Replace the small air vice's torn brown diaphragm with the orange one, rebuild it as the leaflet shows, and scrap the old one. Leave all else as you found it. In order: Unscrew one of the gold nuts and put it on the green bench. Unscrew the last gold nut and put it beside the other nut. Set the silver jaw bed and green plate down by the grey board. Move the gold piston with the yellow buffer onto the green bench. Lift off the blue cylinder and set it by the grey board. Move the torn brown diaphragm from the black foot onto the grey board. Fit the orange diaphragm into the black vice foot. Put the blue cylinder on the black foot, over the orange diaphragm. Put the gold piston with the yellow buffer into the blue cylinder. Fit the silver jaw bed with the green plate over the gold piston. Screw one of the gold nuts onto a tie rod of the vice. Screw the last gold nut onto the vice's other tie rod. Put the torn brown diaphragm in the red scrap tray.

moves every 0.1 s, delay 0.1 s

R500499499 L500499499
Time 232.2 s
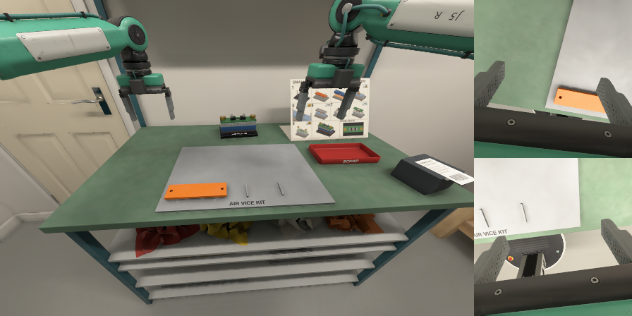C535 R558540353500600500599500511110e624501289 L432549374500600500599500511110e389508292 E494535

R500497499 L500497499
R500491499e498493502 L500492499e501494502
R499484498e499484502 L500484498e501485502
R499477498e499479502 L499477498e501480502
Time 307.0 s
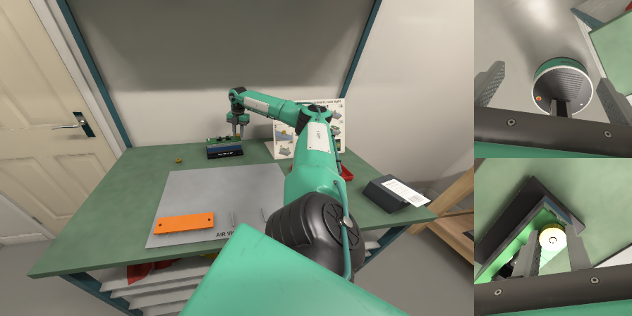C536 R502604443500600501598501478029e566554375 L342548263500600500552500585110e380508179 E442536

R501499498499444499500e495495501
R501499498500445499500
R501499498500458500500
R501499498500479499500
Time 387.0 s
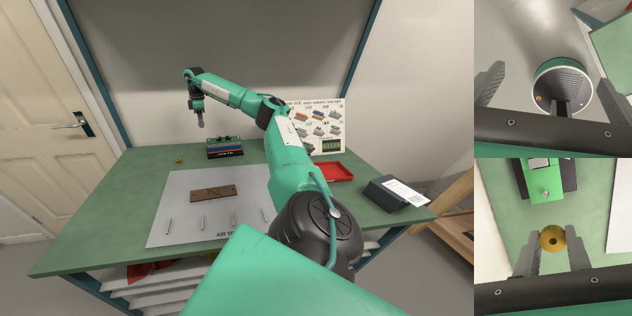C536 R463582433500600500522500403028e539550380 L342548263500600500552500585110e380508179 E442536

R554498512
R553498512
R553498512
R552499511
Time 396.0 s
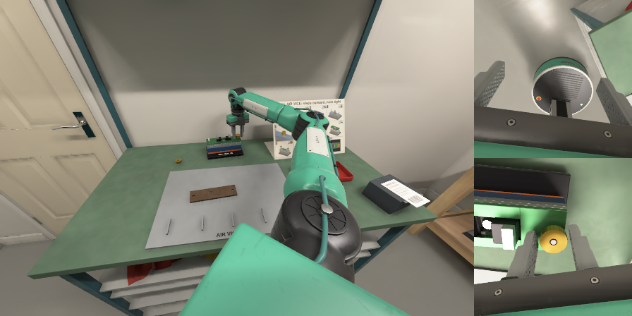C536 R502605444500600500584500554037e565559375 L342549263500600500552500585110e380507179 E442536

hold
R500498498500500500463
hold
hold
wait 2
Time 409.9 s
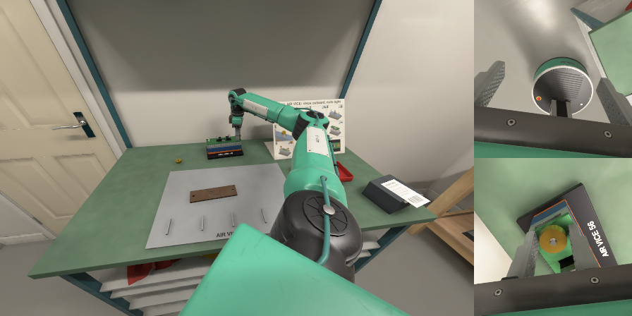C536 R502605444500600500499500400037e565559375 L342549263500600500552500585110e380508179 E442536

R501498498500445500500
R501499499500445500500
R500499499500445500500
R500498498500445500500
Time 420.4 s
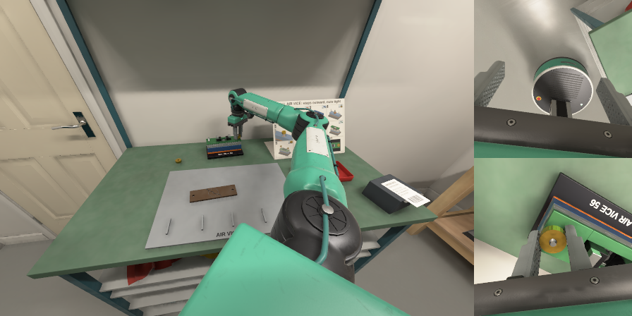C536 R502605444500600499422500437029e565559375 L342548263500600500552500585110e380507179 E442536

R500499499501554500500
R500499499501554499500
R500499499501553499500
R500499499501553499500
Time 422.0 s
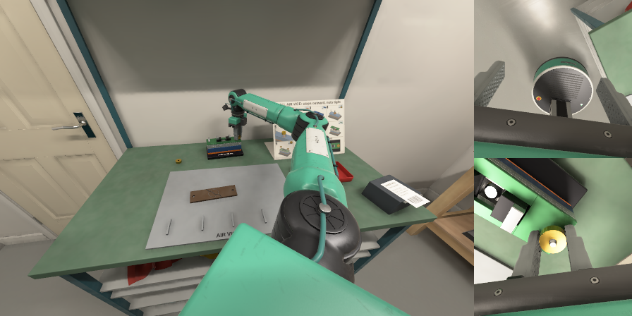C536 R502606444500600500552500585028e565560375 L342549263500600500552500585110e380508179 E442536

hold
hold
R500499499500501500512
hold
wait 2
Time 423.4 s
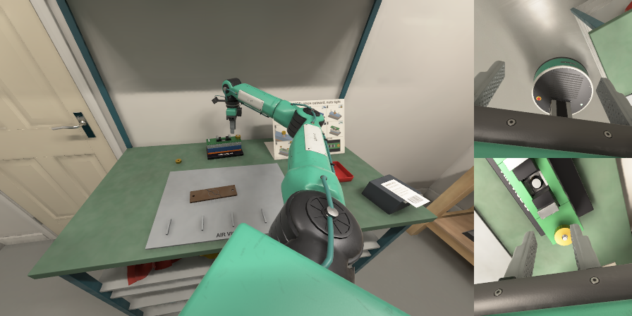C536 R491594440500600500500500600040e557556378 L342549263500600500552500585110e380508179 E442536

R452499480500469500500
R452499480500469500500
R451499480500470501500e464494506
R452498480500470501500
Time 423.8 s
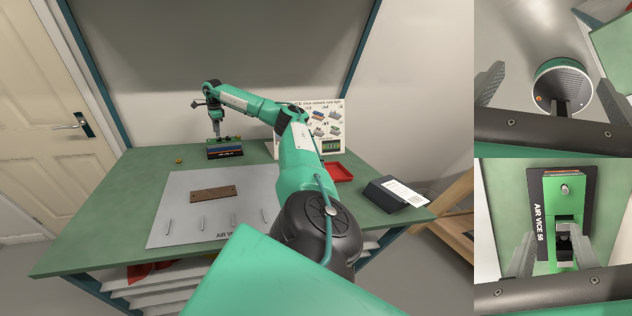C536 R469594431500600500454500589040e544555380 L342549263500600500552500585110e380508179 E442536

R452498480500469500500
R451499480500469500500
R451499480500469500500
R452500481500469500500
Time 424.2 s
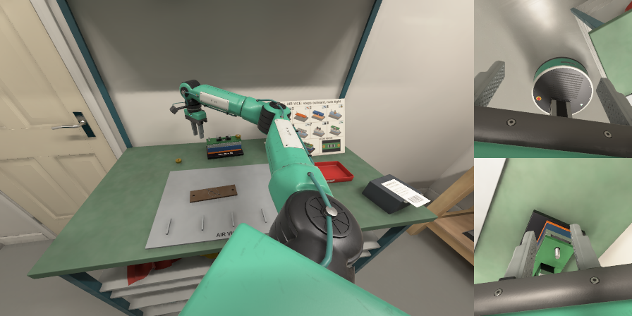C536 R450593424500600500422500563040e532553381 L342548263500600500552500585110e380507179 E442536

R454503481500468501500
R460513483500464501500
R467524486500461500500
R479534491500462500500
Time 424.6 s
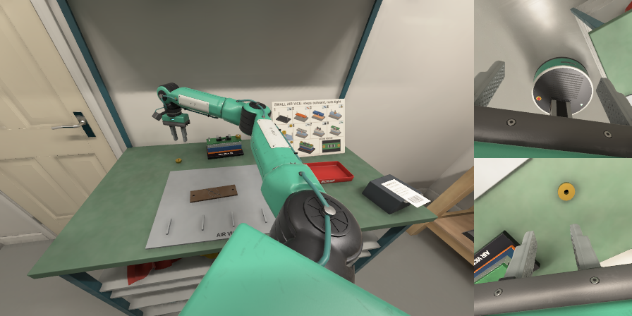C536 R429598416500600500400500510040e513554380 L342548263500600500552500585110e381507179 E442536

R491537495500465501500e491512499
R498534497500472501500
R501526498500479500500
R501514498500488500500
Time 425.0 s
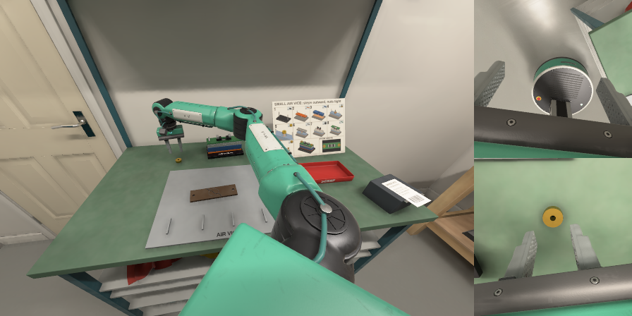C536 R424613414500600500407500463040e511559379 L342548263500600500552500585110e381507179 E442536

R500503499
hold
hold
R502506498
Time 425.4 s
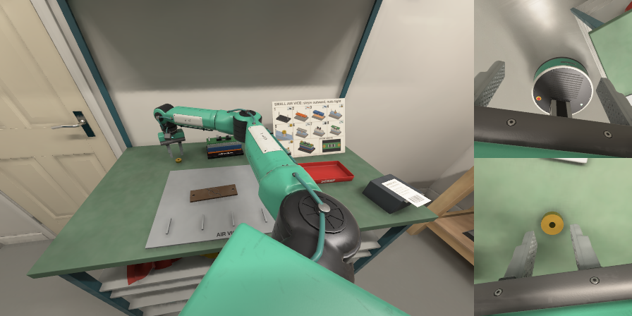C536 R424615414500600500410500457040e511559379 L342548263500600500552500585110e381507179 E442536

R502514498
R502516498
R501514499
R501512499
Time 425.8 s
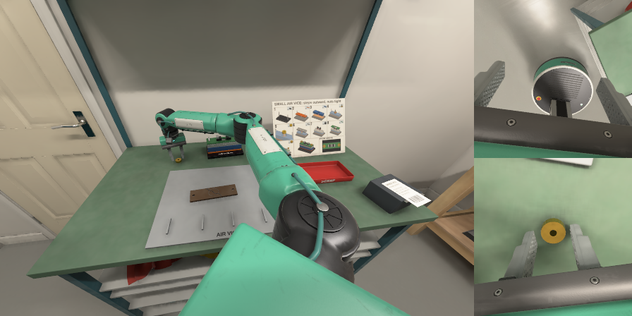C536 R425622414500600500410500457040e512562380 L342548263500600500552500585110e381507179 E442536

R500510498500500500460
R500505498
hold
hold
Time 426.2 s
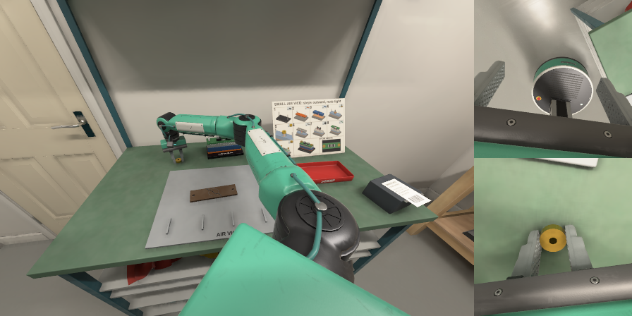C536 R425624414500600500410500457029e511563380 L342548263500600500552500585110e381507179 E442536

R501498499
R501489499500495500500
R500476499500490500500
R500464498500487500500
R500458498500484500500
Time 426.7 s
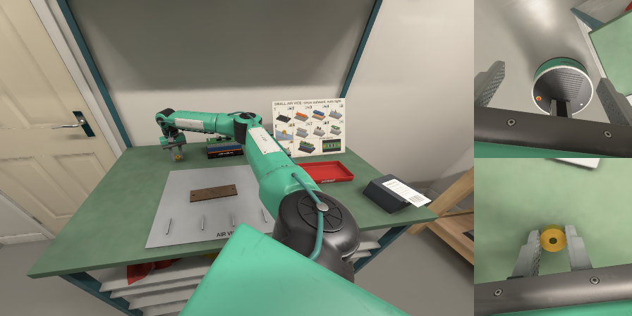C536 R425616414500600500416500446029e512560379 L342548263500600500552500585110e381507179 E442536

R501456499500482500500
R501457499500483500500
R501456499500483500500
R503456500500481500500
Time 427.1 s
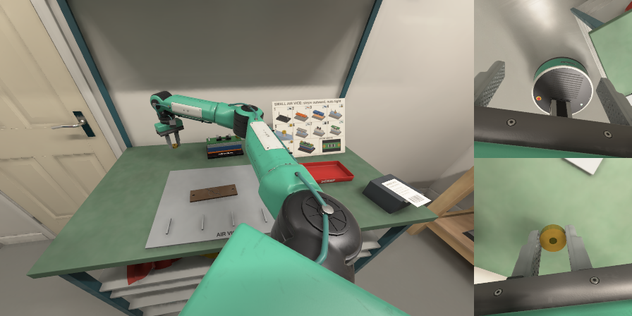C536 R425597414500600500433500425029e511553379 L342548263500600500552500585110e381507179 E442536

R511459505500479500500
R521464510500478500500
R533475516500478500500
R541485520500479500500
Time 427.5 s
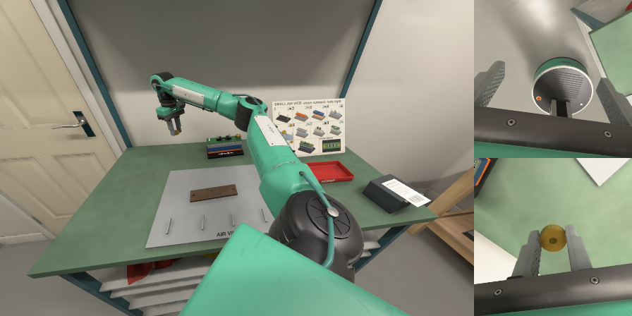C536 R433583419500600500461500408029e516548380 L342548263501600500552500585110e381507179 E442536

R545494522500481500500
R545497523500482500500
R544498523500483500500e524500502
R543499522500483499500e523499500
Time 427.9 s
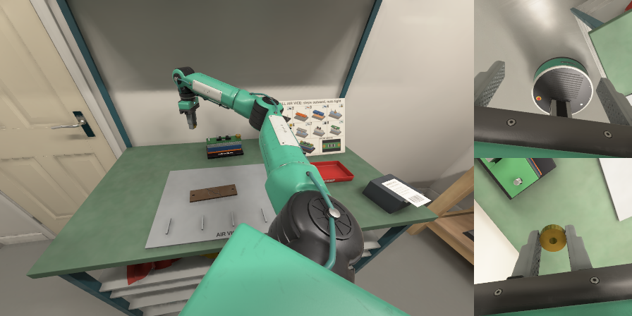C536 R453582429500600500488500401029e530549381 L342548263500600500552500585110e381507179 E442536

R535505516500484499500
R523509510500487500500
R512510505500492500500
R503508501
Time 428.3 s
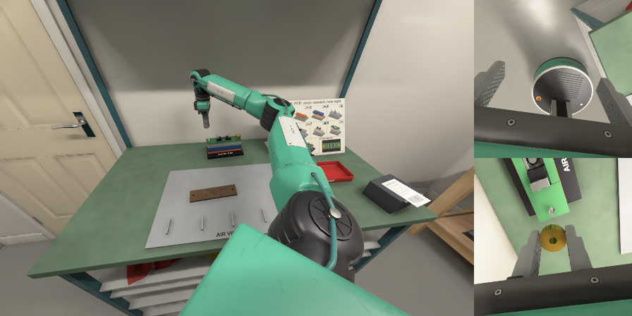C536 R463585435500600500507500400029e536550381 L342548263500600500552500585110e380507179 E442536

R500504498
hold
R501498498
hold
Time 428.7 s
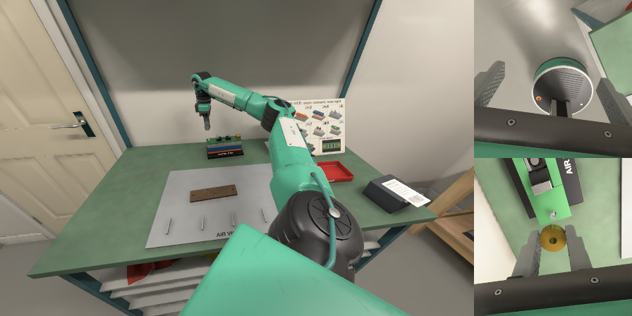C536 R464587435500600500508500400029e537551381 L342548263500600500552500585110e380507179 E442536

R501500499
R500507499
R500515498
R501521498
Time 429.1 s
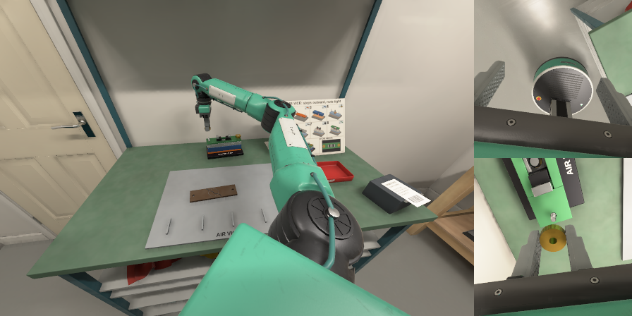C536 R463591435500600500508500400029e538552381 L342548263500600500552500585110e380507179 E442536

R501522499
R500516499
R500509498
R500505498
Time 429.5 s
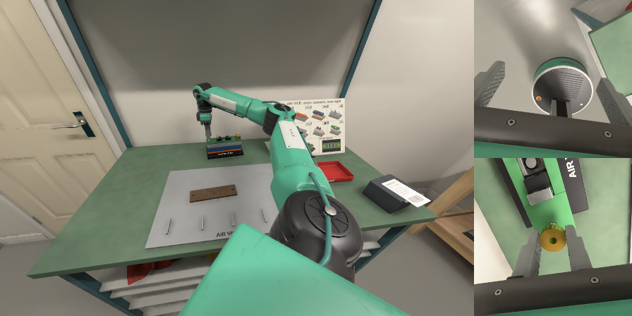C536 R464599435500600500508500400029e539555381 L342548263500600500552500585110e380507179 E442536

R501504498
R501502498
hold
hold
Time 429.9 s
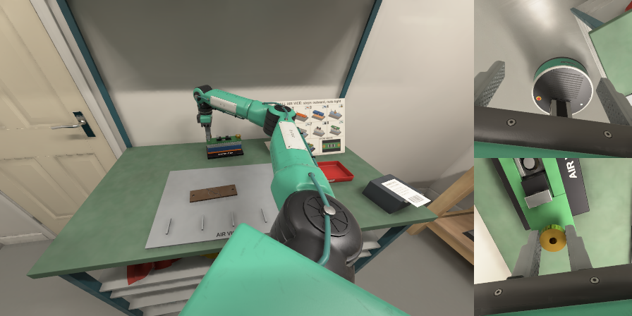C536 R464600435500600500508500400029e539556381 L342548263500600500552500585110e380507179 E442536

hold
R500501499
R500504499
R501505498
R501504498500503500500
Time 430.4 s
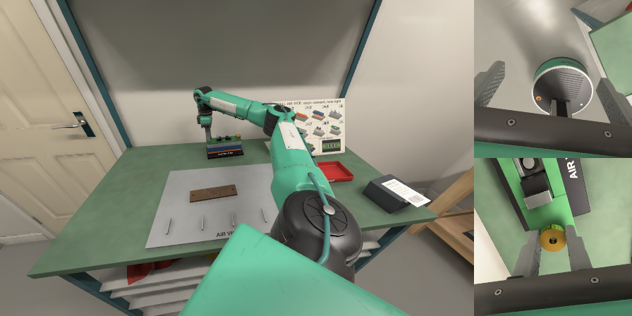C536 R464602435500600500508500400029e539556381 L342548263500600500552500585110e380507179 E442536

R500502499500522500500
R500499499500542500500
R500499499501551500500
R500499499501552500500e496498501
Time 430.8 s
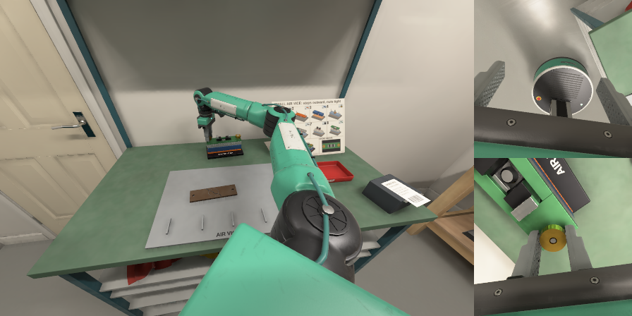C536 R464603435500600500457500410029e539557381 L342548263500600500552500585110e380507179 E442536

R500499499501552500500
R500499499501552500500
R501499500501553500500
R501499500501553499500
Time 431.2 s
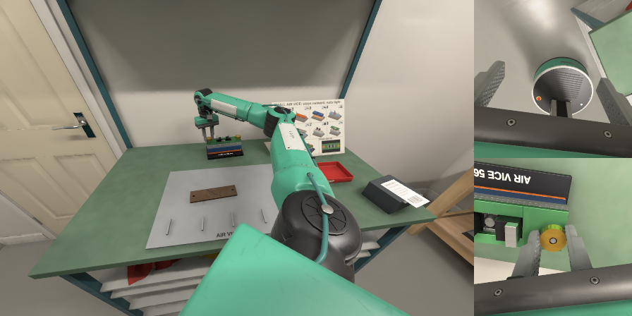C536 R463604435499600499406499467029e540557381 L342549263500600500552500585110e380507179 E442536

R501499500501553499500
R501499500501552499500e496498500
R501499500501552499500
R501499500501553499500
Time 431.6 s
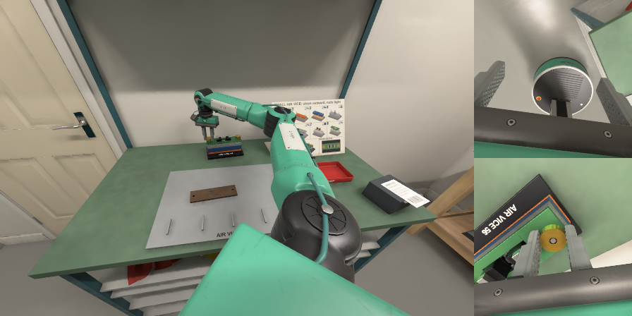C536 R463604435499600500410500544029e540557381 L342549263500600500552500585110e380507179 E442536

R501499500501553499500
R502499499500552499500
R502499499500552499500e496497500
R502499499500552499500
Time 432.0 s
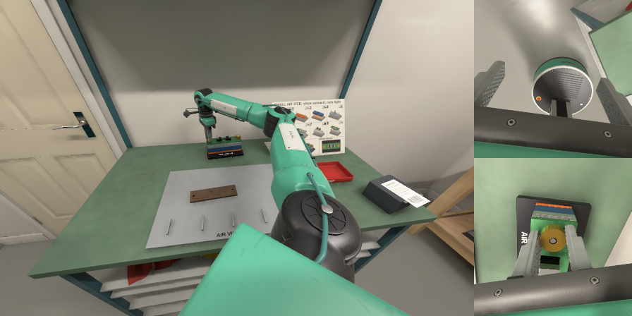C536 R463603435499600500468500595029e540557381 L342549263500600500552500585110e380507179 E442536

R502499499500553499500
R502499499500549499500
R502499499500531499500
hold
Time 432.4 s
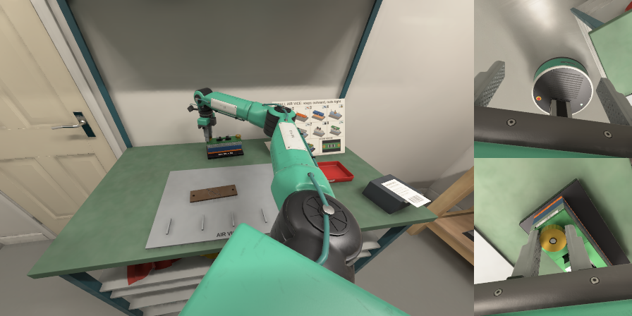C536 R463603435499600500531500595029e540556381 L342548263500600500552500585110e381507179 E442536

hold
hold
R502499499500500499510
R502499499500500499508
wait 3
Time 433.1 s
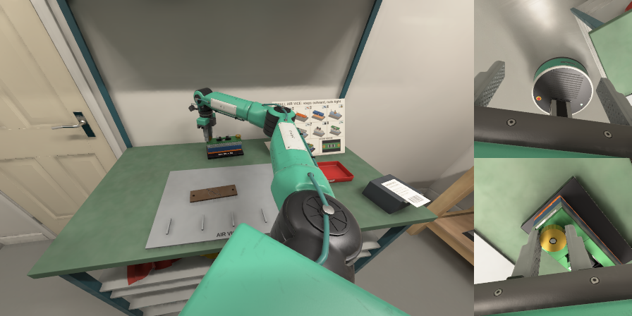C536 R464603435500600500535500594037e540557381 L342548263500600500552500585110e380507179 E442536

R500499498
R500499498500487500500
R500498498500465500500
R501498498500450500500
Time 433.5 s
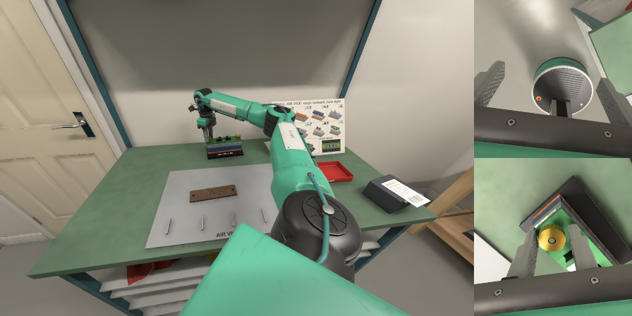C536 R464604435500600500521500598037e539557381 L342548263500600500552500585110e380507179 E442536

R500499498500445500500
R500499499500444500500e498498499
R500498499500444500500
R501498498499445500500
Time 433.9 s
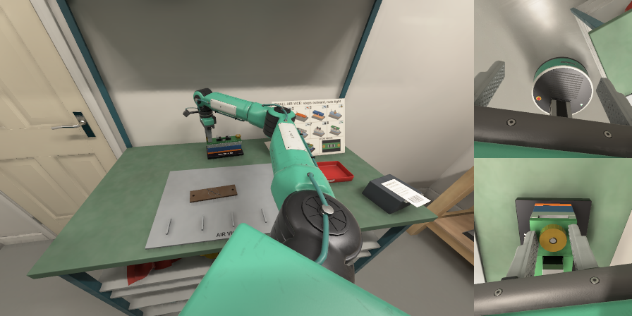C536 R463603435500600500451500587037e539556381 L342548263500600500552500585110e380507179 E442536

R501499498499445500500
R500498499500445501500
R500498499500445501500
R501499498500445500500e496498501
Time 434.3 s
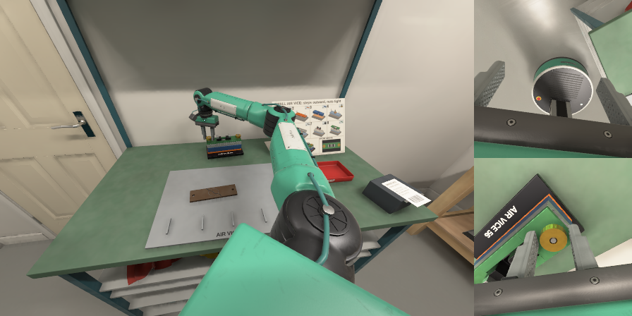C536 R463603435500600500401500511037e539557381 L342548263500600500552500585110e380507179 E442536

R501499498500445500500
R500498499500445500500
R500499499500445500500
R500499498500444500500
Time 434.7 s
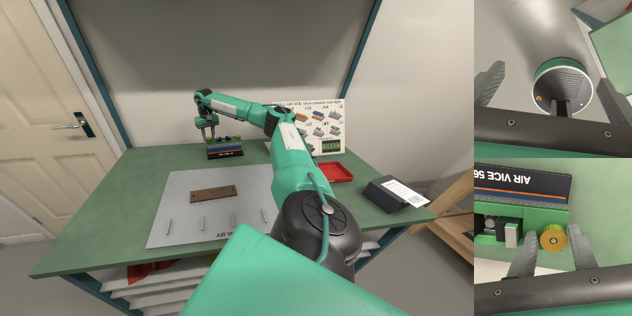C536 R463604435500600500425500434037e539557381 L342549263500600500552500585110e380507179 E442536

R501498498499445500500
R501498499499445500500e496499500
R500498499500445501500
R500498499500445501500
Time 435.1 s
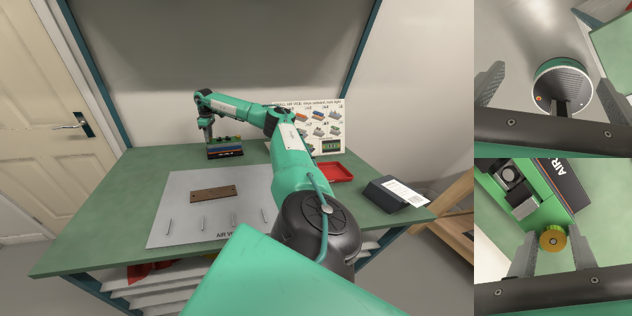C536 R464604435500600500499500400037e540557381 L342549263500600500552500585110e380507179 E442536

R501498498500445500500
R500498498500445500500
R500499499500444500500e496498500
R501499499499445500500
